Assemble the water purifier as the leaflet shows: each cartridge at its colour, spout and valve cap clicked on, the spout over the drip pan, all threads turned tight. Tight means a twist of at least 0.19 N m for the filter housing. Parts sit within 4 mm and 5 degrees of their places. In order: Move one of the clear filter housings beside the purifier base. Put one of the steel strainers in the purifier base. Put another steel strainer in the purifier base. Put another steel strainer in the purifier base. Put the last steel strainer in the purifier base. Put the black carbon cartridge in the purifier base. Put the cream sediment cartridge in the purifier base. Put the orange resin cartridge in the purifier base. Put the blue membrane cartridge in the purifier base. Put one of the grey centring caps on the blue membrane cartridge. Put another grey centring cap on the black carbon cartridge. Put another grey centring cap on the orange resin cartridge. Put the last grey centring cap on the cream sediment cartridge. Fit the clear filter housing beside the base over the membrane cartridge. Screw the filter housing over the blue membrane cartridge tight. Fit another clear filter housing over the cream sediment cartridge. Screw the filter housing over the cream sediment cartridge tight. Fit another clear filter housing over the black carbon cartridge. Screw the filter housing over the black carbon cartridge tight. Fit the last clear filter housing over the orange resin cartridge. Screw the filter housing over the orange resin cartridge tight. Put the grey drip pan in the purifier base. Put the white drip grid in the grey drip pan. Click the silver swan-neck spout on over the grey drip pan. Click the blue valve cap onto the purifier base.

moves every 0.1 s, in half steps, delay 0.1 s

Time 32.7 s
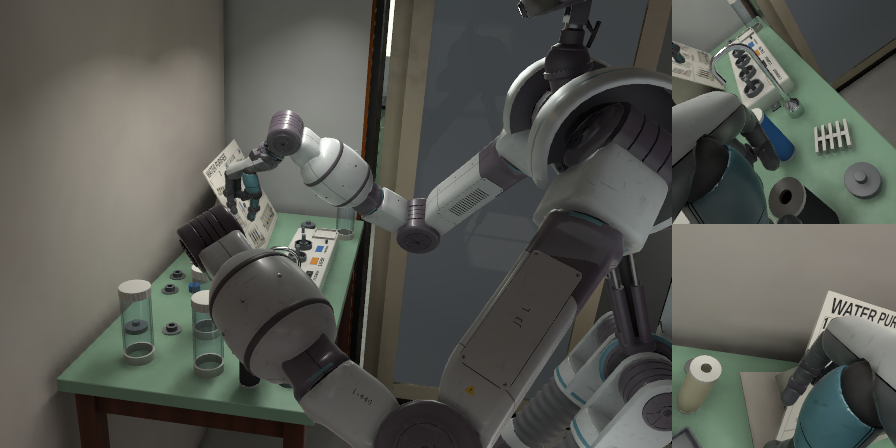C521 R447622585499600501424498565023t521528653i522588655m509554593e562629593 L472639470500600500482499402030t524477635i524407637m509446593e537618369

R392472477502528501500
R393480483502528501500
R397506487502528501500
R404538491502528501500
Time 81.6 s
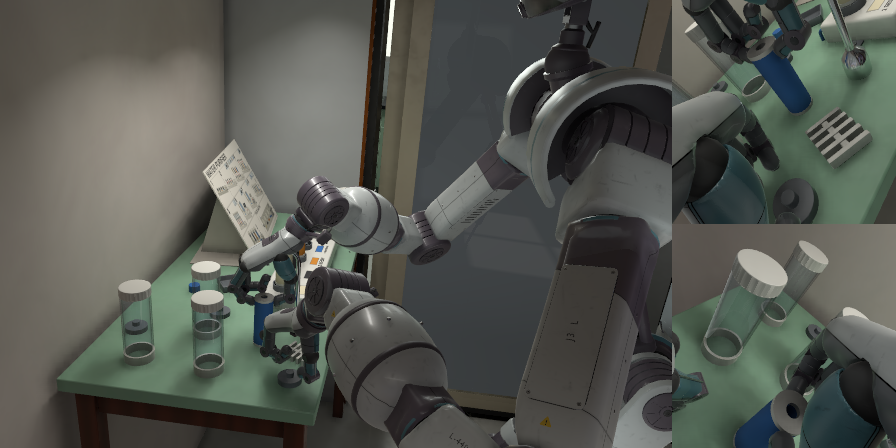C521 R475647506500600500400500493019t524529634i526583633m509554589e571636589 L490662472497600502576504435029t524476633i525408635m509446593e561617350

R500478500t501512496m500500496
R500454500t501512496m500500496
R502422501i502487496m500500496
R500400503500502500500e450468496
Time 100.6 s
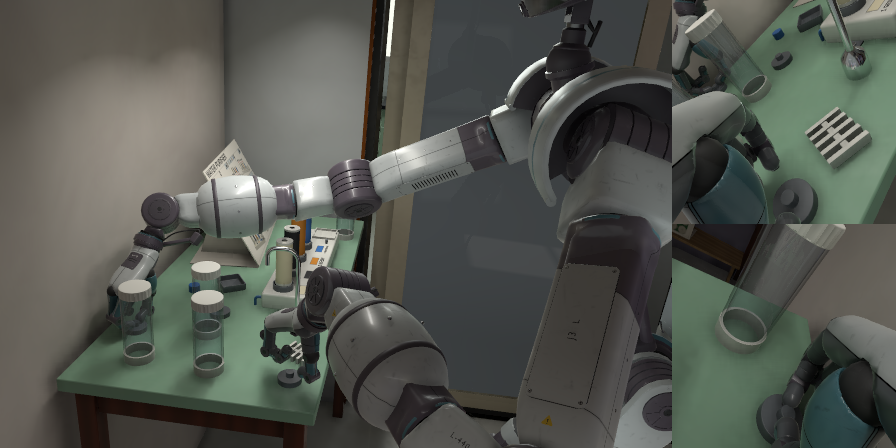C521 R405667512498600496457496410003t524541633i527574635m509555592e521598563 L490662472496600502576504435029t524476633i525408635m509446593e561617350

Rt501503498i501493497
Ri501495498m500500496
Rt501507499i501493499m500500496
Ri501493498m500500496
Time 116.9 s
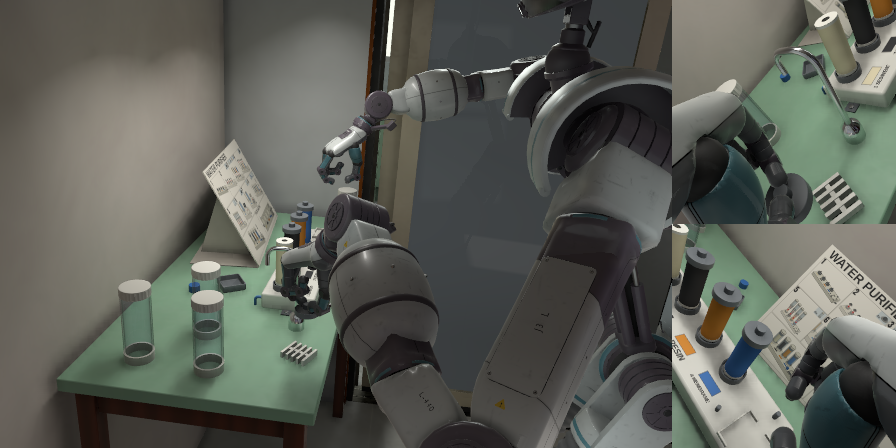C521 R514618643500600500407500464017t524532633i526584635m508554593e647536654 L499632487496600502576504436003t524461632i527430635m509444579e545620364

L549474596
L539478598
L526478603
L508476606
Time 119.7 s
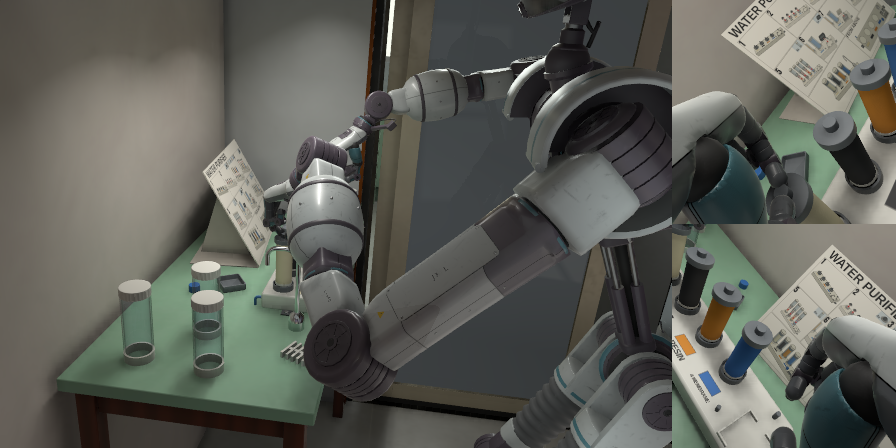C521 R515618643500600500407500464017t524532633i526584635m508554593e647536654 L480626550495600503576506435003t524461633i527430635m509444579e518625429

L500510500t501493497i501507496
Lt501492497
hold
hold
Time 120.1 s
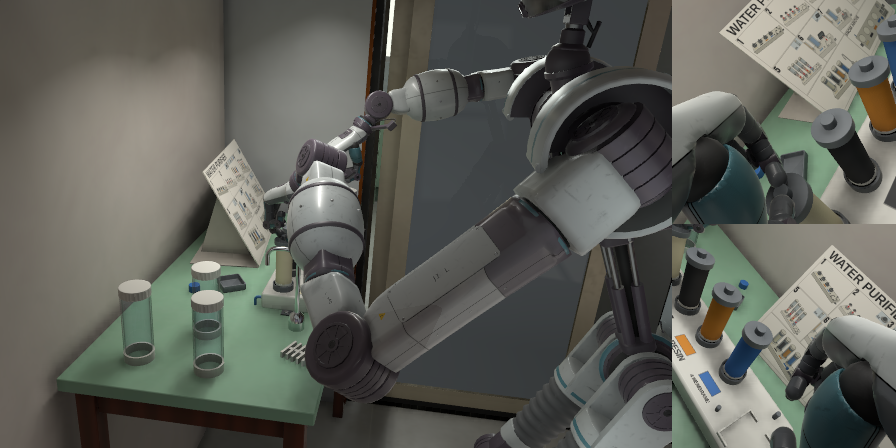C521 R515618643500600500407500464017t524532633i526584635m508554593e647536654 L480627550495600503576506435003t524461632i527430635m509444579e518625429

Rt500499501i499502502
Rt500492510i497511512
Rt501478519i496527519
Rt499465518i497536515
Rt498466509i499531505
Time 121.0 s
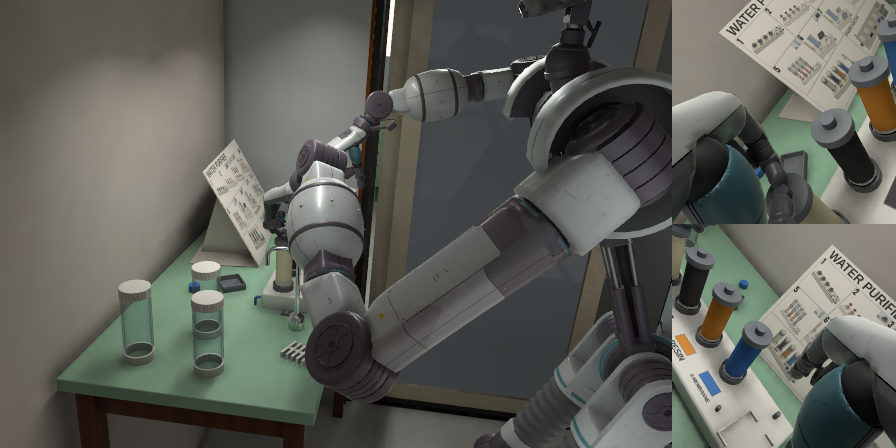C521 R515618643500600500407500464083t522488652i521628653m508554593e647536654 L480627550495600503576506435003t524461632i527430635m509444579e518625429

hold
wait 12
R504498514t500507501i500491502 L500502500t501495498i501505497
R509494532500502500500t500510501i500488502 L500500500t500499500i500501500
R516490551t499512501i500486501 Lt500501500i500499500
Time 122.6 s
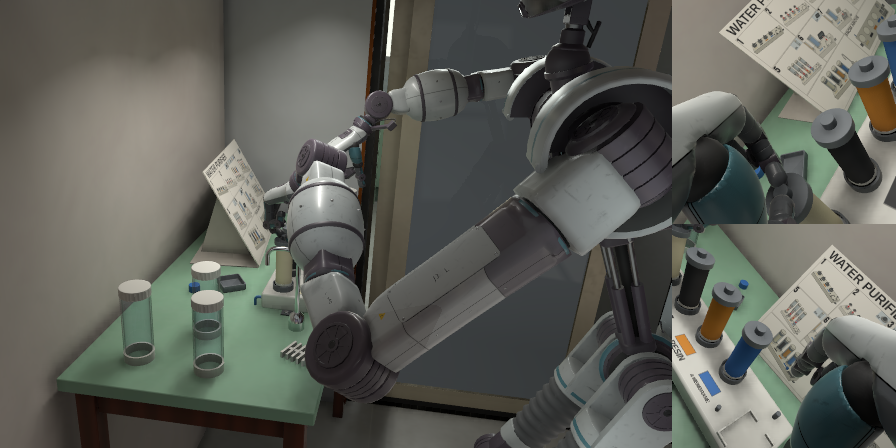C521 R515617645500600500407500464079t522490653i521625654m508554593e648535654 L480627550495600503576506435003t524461632i527430635m509444579e518625429

R521488564498502499500t499511500i500489500
R523490571500502497500t500511500i500490500 Lt500501500i500499500
R523496571501504498500t500506500i500495500 L500496500t500501500e493492496
R518514561t500506500i500496500 L498478499t500504500i499496499
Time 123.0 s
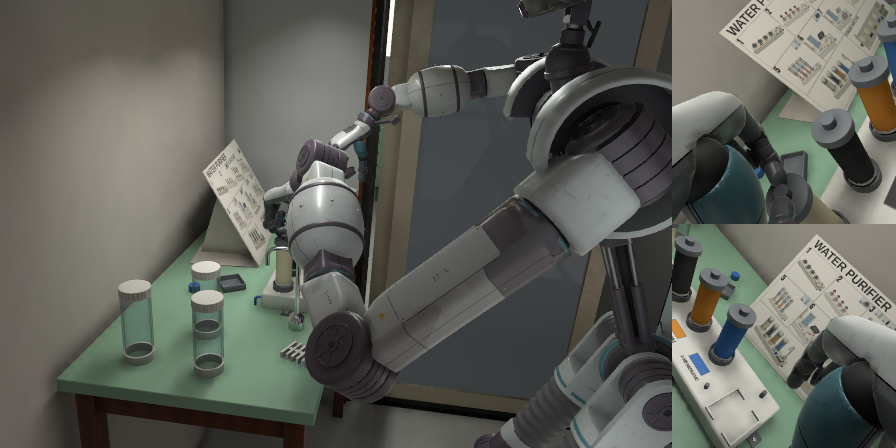C521 R519615658501600500406500466057t521504653i521610655m508554593e650533654 L480627550495600503576506435005t524462633i527428635m509444579e518624429

R514532544i500497500 L496458489t500508501i498489499m500501505
R506538524t500508500i500492500m500500498 L489450458t500509501i498487500m500500507
R503532508t500502500i500499500m500501500 L480452426498502499500t500505500i499491500m500500507
R500518500 L473464404t501500500m500500508
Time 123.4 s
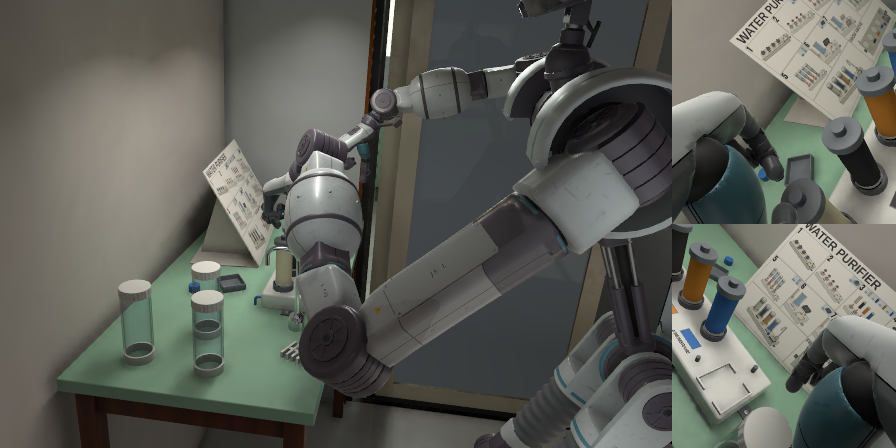C521 R522621666501600500406500467048t521510653i521604655m508554592e649534654 L479619545495600503576506435019t524471633i526417635m509445584e515621424

Rt500498500i500504500m500500501 L470478394t500497500m500500506
L470492391497500497500m500501506
L470496394i500500501
L471500397t500499500e517484405
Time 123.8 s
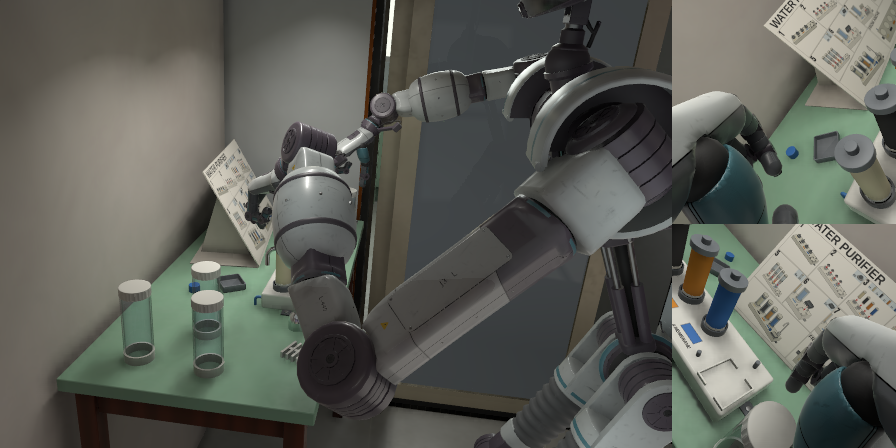C521 R522623666501600500406501467051t521509653i521607655m508554593e649534654 L473614523496600502575505434018t524469633i526415635m509446592e517619406

L471502397498500496500
L470502394
L472504393
L472506393498502499500
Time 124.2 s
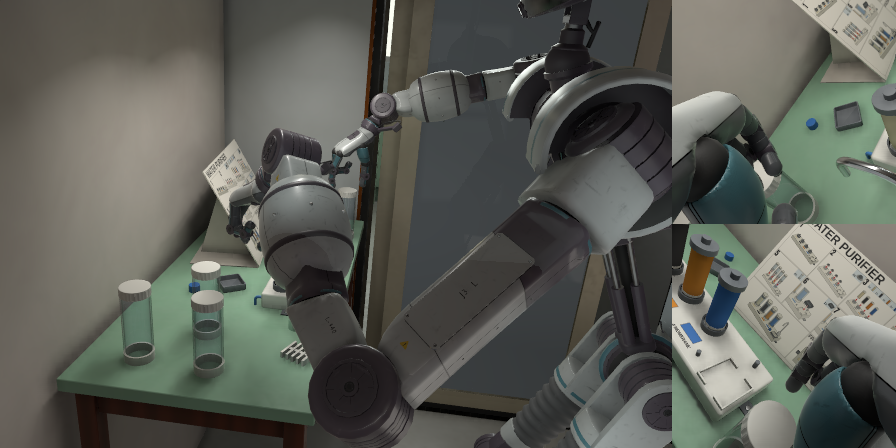C521 R522623666500600500406501467051t521509653i521607655m508554593e649534654 L467615502497600502575503434017t524468633i525415635m509446593e522616386

L472506396
R500500500 L471506397497500497500
L470506394
L470506394
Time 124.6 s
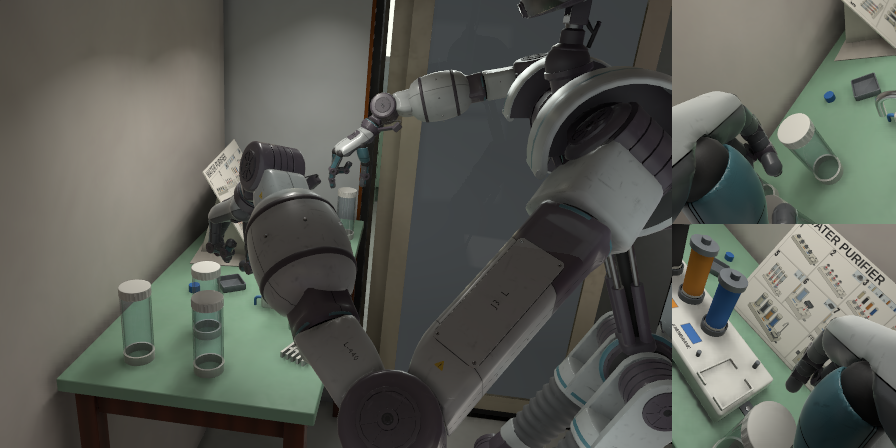C521 R522623666500600500406500467051t521509653i521607655m508554593e649534654 L461616480498600500575502434017t524468633i525415635m509446593e530611369

L470506394498502499500
L472506401
L474504411
L481504430498500499500
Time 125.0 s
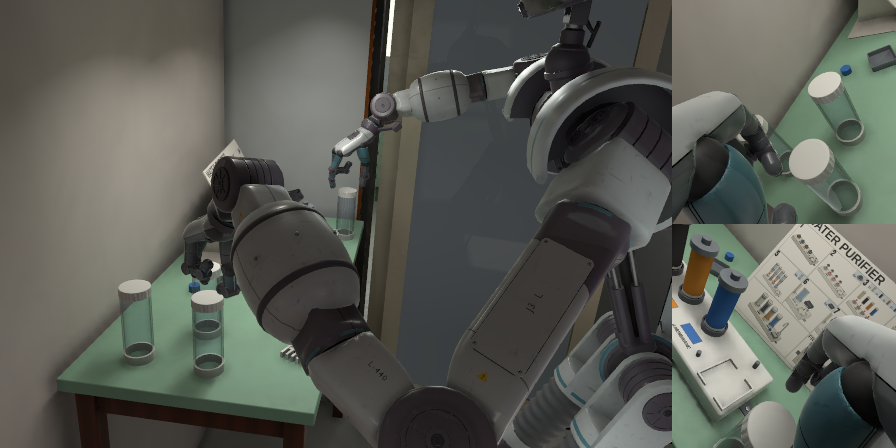C521 R522622666500600500406500467051t521509653i521607655m508554593e649534654 L456617459499600500574501433017t524468633i525415635m509446593e539605355

L485502450
L493502475
hold
hold
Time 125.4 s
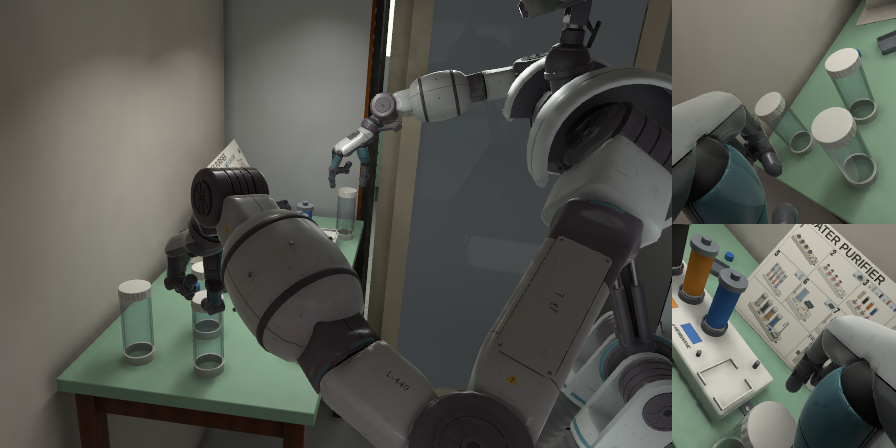C521 R522623666501600500406501467051t521509653i521607655m508554593e649534654 L453617450499600499574500433017t524468633i525415635m509446593e541602351

hold
L500500500
R500502500t500503500i500498500 L503502500t500501500i500499500
R500514500t500506500i500494500 L517512496
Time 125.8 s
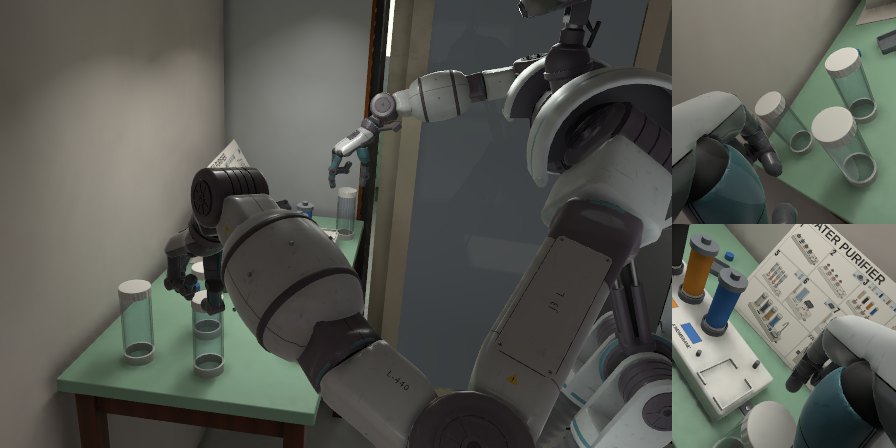C521 R522623666501600500406501467051t521509653i521607655m508554593e649534654 L453617450499600499574500433017t524468633i525415635m509446593e541602351

R500528500t500509500i500491500 L537526495
R501530498t500511500i500489500 L560544489
R501524498t500499500i500499500 L577554485501500498500
R501514498t501506500i501493500m500500499 L581556483
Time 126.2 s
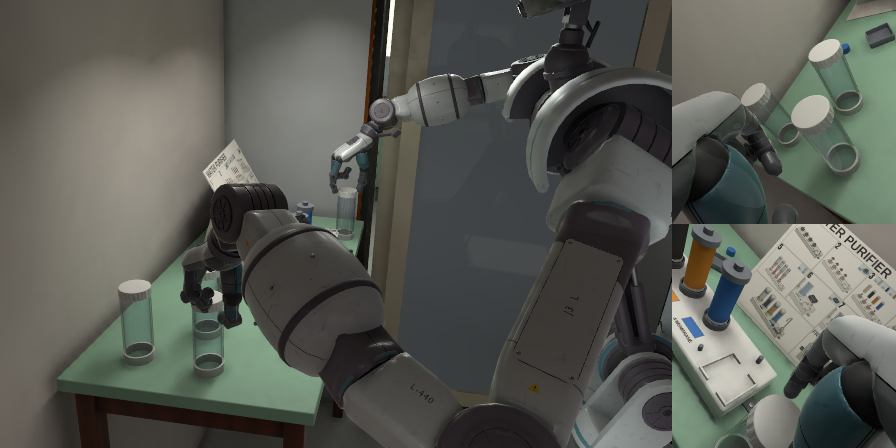C521 R522628666501600500406501467036t521519653i521597655m508554593e648536654 L464625448499600499574500433018t524469633i525414636m509446593e551603344

R501508498t501517498i502483498m500500496 L574552485
Rt502529495i504472495 L557542489
Rt502529494i504473494m500500496 L541530493
Rt502530493i504470493m500500496 L520514496
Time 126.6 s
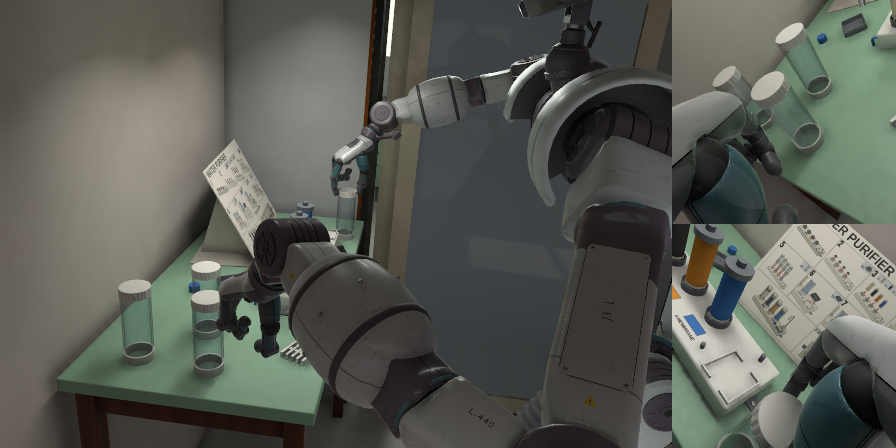C521 R522629666500600500406500467033t522521653i522594655m508554589e648536654 L477634446499600500574500433018t524469633i525414636m509446593e562601337

Rt502529494i503471493m500500496 L507506498
Rt502528494i503472494m500500496
Rt503526495i504474495m500500496
Rt502524496i503477496m501500496
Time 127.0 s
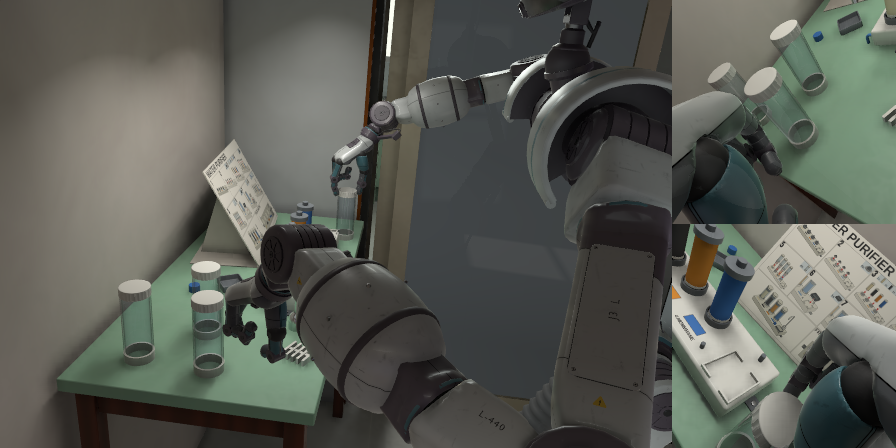C521 R522629666501600500406501467033t521521653i521594655m508554584e648536654 L478635445500600500574500433018t524469633i525414636m509446593e563600337

R499498502t502522496i503478496m501500496
R500478500t502520496i503480496m500501497
R502452494500498500500t502519497i503480497m500501498
R513424477500490500500t501519497i502481497e528484493
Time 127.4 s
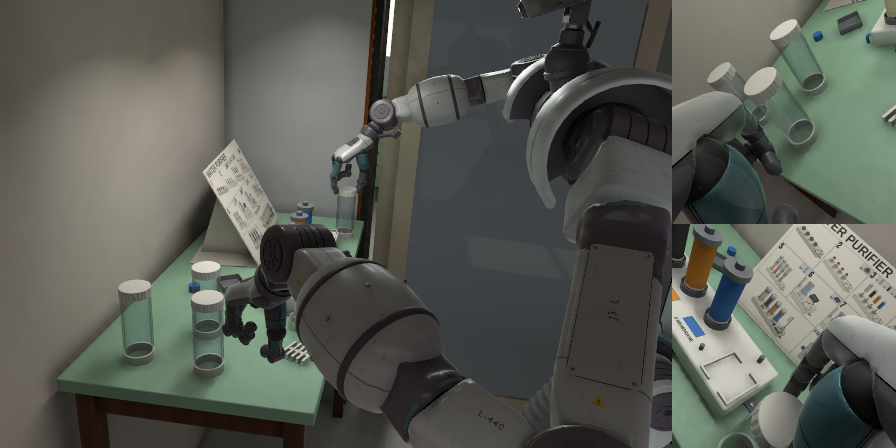C521 R522624665501600500406501466033t522521653i522594655m509555579e649534654 L478635446500600500574500433018t524469633i525414636m509446593e563600337

R524410455500482500500m500501499
R535414433499478502500
R544430416498476499500
R548448406498474499500
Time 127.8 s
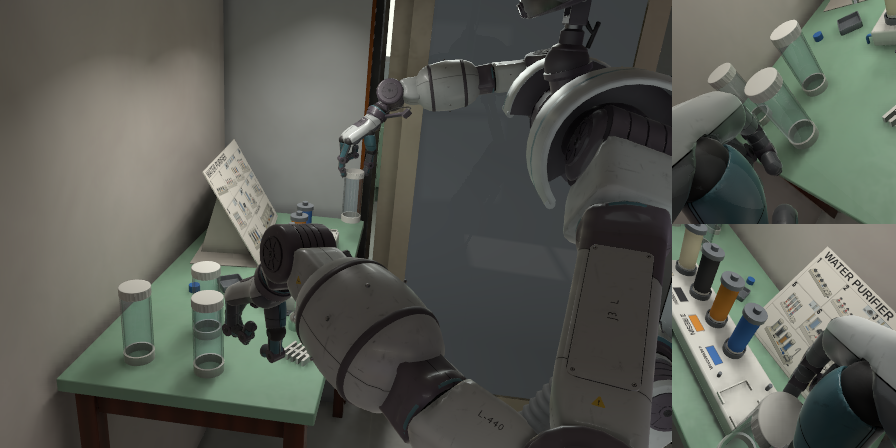C521 R529608653500600501412500453034t522521653i521594655m509556579e658529651 L478635445500600500574500433018t524469633i525414636m509446593e563600337

R549458402498474499500
R547462398498476499500
R540460397498476499500
R515454398497476500500
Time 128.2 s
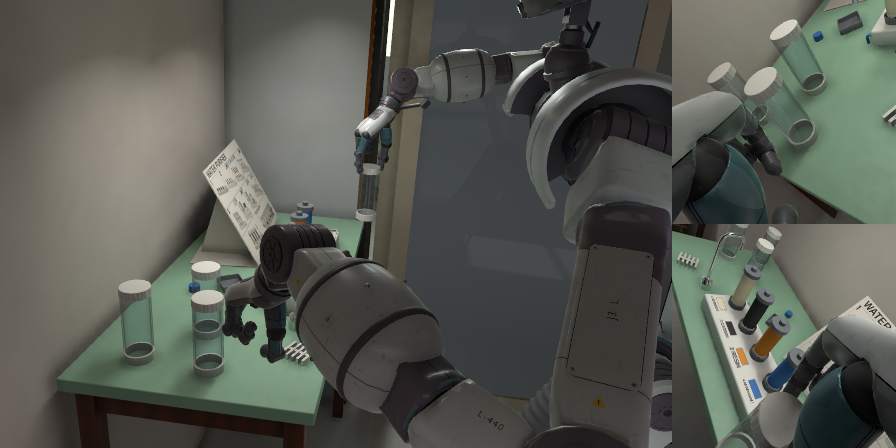C521 R538600632500600501421501439034t522521653i521594655m509556579e666523648 L478635445500600500574500433018t524469633i525414636m509446593e563600337

R484450403496474499500
R444450424497474497500t501518497i503482497
R413452450497476497500
R392458477498476499500
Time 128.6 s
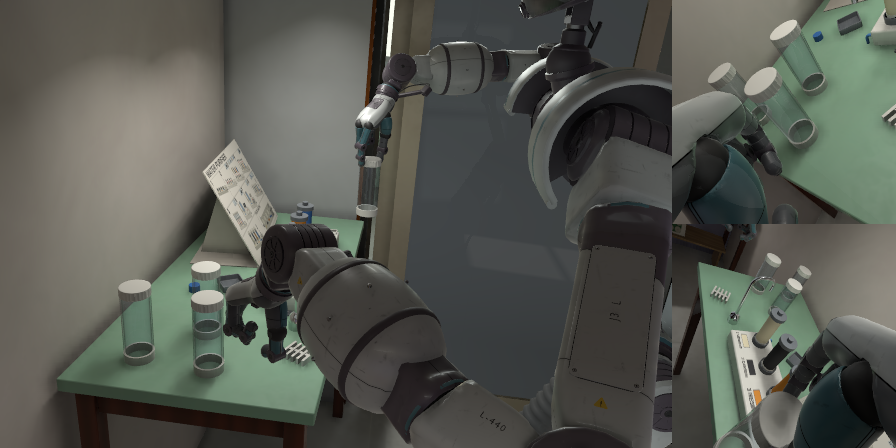C521 R529589617500600501433501426034t522521653i522595655m509556579e654530652 L478635445500600500574500433018t524469633i525414636m509446593e563600337

R386464493498476499500i502481497
R385470500500476500500t501519497i502480496
R387472502500476500500e347576507
R391484503500478500500
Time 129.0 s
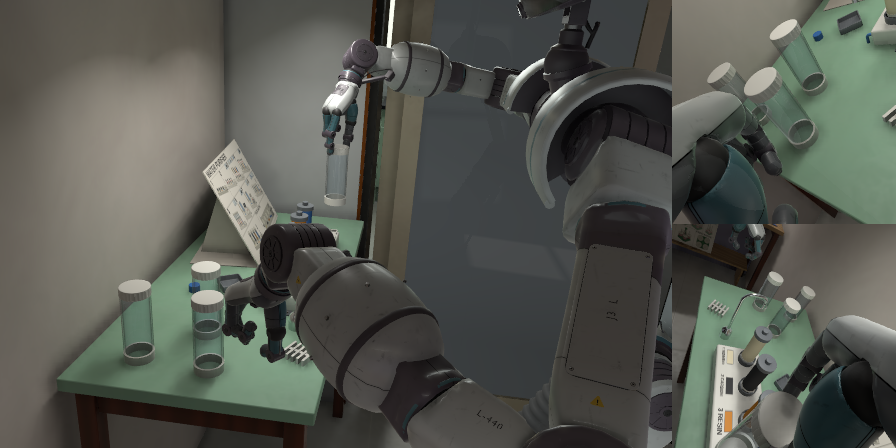C521 R506583616501600499447500415034t522521653i522594655m509556579e624548657 L478635446500600499574500433018t524469633i525414636m509446593e563600337

R401494501502480501500
R432518502502486501500
R466528502502492501500
R492522503
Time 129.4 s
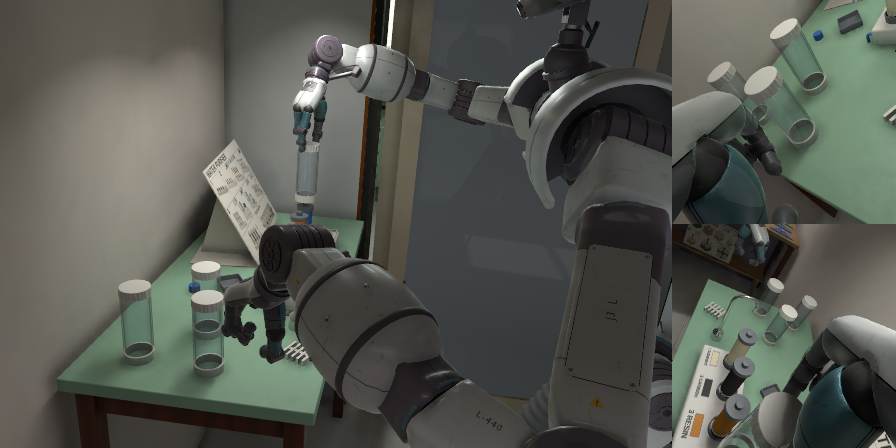C521 R491585616501600499456500410034t522521653i522594654m509556579e606556655 L477635445500600500574500433018t524469633i525414636m509446593e563600337

R502508501
hold
hold
hold
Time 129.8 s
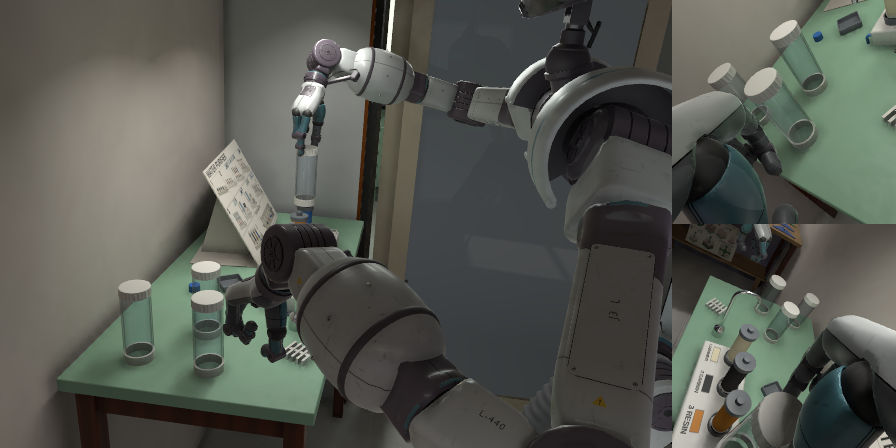C521 R491586616500600500456500410034t522521653i522594654m509556579e606556655 L478635445500600500574500433018t524469633i525414636m509446593e563600337

hold
R500504500501500498500t502528494i504473494
R503508500t502530493i504471493
R501514498
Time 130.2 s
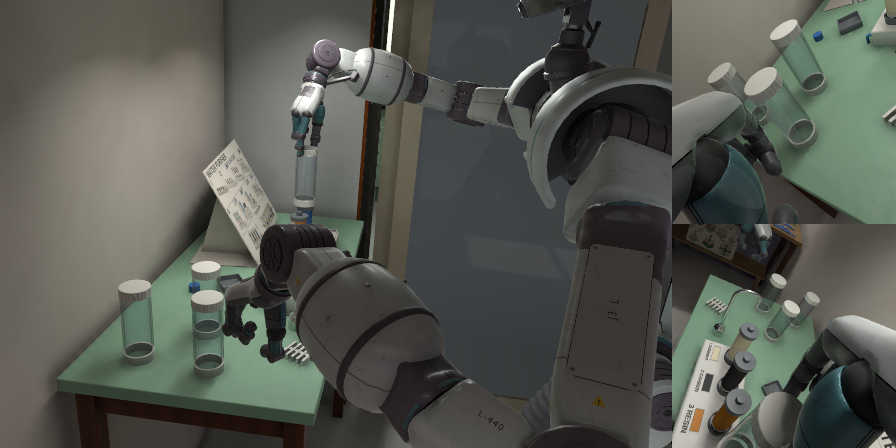C521 R491587616501600500456501410033t522521653i522594654m509556579e605557655 L478635445500600500574500433018t524469633i525414636m509446593e563600337

R500520500500498500500i504470493
R500532500500484500500
R500546500500470500500
R500566500500462500500
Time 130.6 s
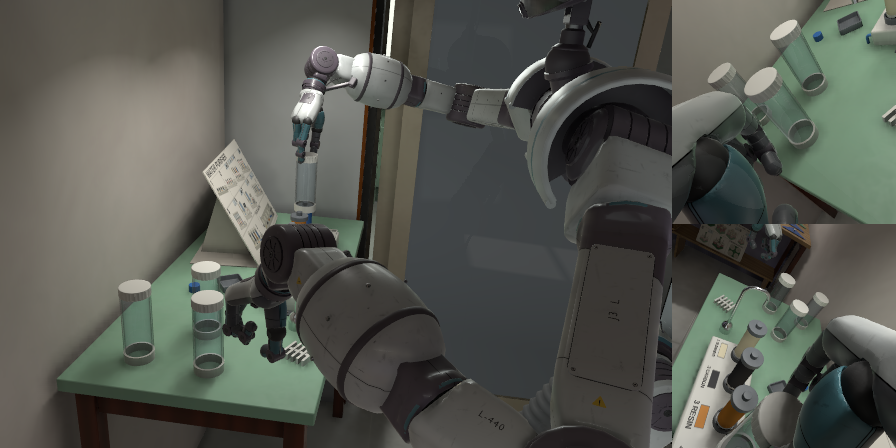C521 R491593616501600500466501406033t522521653i521594654m509556579e604559654 L478635445500600500574500433018t524469633i525414636m509446593e563600337

R498580499501460498500
R500582500501462498500e465528488
R498572499501462498500e465524488
R500554500500462500500e464520487
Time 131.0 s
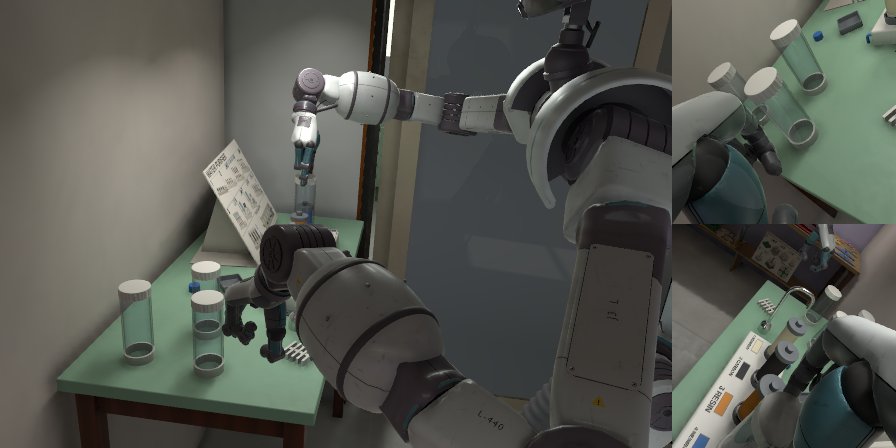C521 R491609616501600501493501400033t522521653i521594654m509556579e597565652 L478635446500600500574500433018t524469633i525414636m509446593e563600337

R500538497500462500500
R500518500501472498500
R500512500501480498500
R500504500501486498500
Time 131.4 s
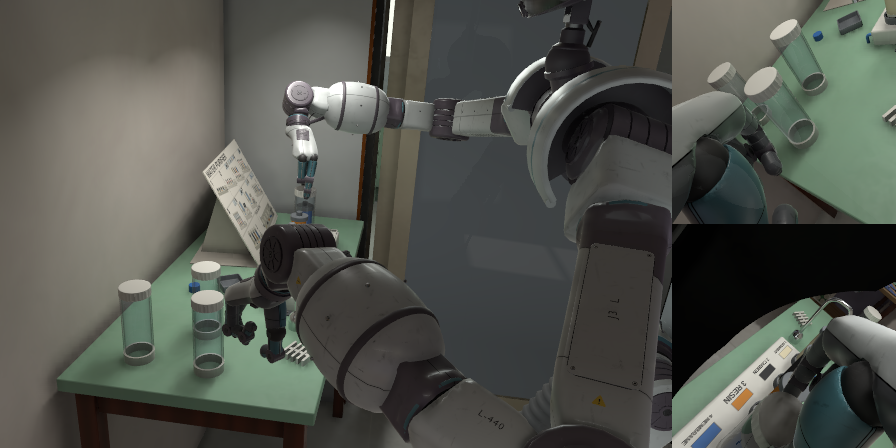C521 R491615616501600501515500401033t522521653i521594654m509556579e591568649 L478635445500600500574500433018t524469633i525414636m509446593e563600337

R501502498500488500500
R500504500500488500500
R500504500500496500500
R498504499501536498500
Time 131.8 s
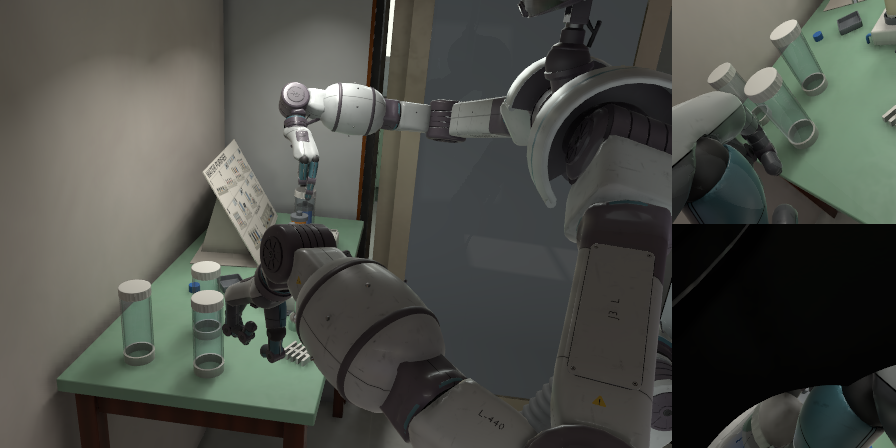C521 R491616616501600500522500402033t522521653i521594654m509556579e589569648 L478635445500600500574500433018t524469633i525414636m509446593e563600337

R500504500503582500500
R502502501502608501500e610464533
R502502501500612503500
R500502503497602503500
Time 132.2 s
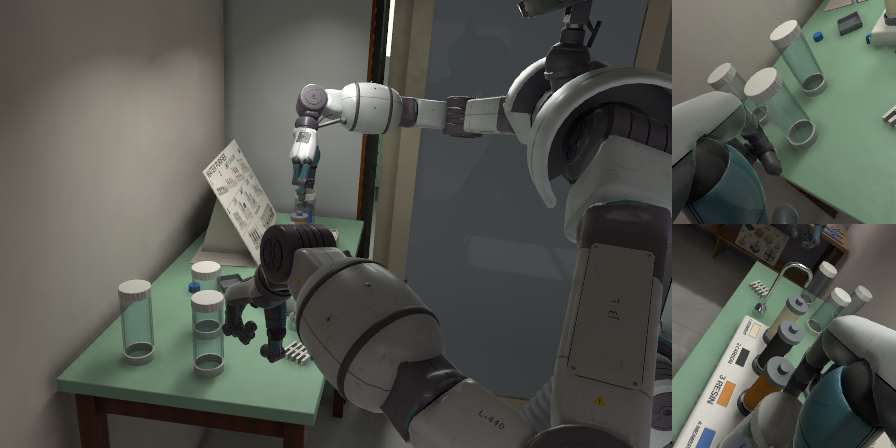C521 R491617616503600501457502410034t521521653i521593654m509556579e607563654 L478634445500600500574500433018t524469633i525414636m509446593e563600337

R499502502499592504500
R499502502500586503500
R500502500500578503500
R500502500500572503500
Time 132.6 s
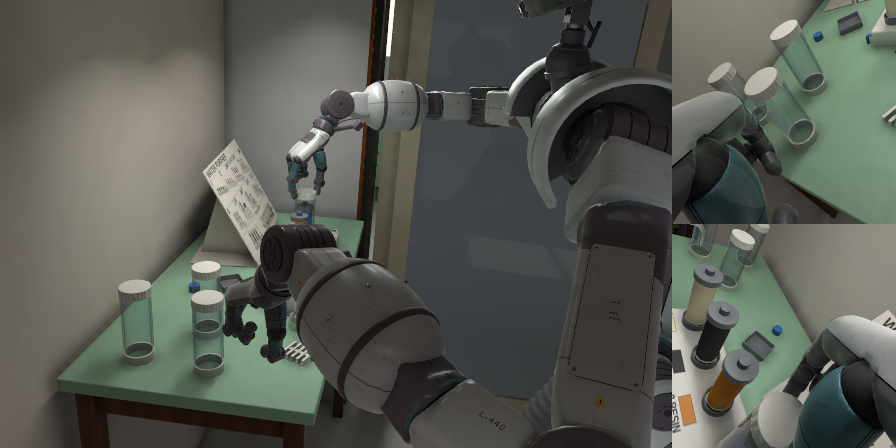C521 R491617616502600500413502451034t521521653i522593654m509556579e621556656 L478635445500600500574500433018t524469633i525414636m509446593e563600337

R500502500502570501500
R500502500502570501500
R500502500502570501500
R500502500500572500500
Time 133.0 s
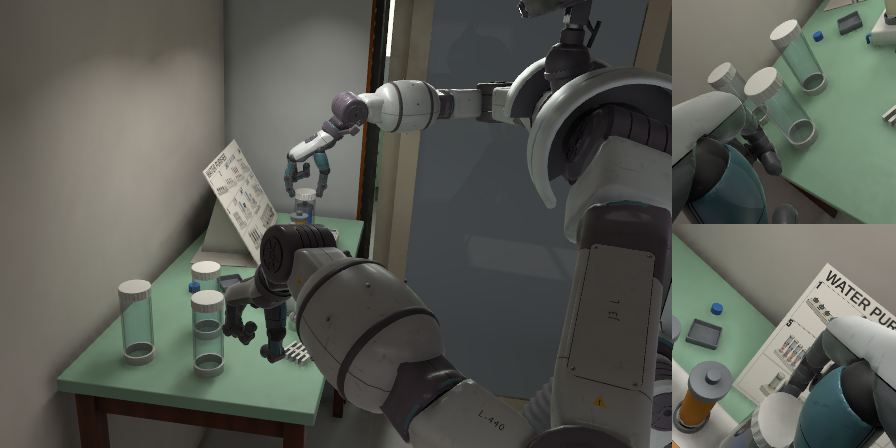C521 R491617616501600499400501499034t521521653i521593654m509556579e624554656 L478635445500600500574500433018t524469633i525414636m509446593e563600337

R500502500501578498500
R500502500503584500500
R500502500503594500500
R502502501501604498500e413554484
